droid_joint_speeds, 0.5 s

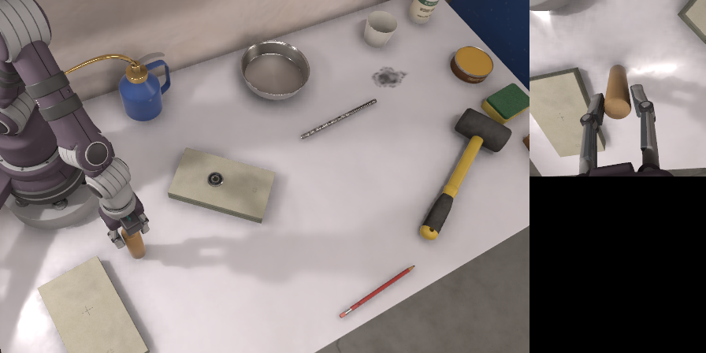R joints -7 20 -33 130 -12 32 18, 187 -68 91, 0 0 -100, 59 81 0, 31. Camera 388 -276 790, -4 47 -88, 95 28 11

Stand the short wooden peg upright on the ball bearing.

[0.00, 0.00, 0.00, 0.00, 0.00, 0.00, 0.00, 0.84]
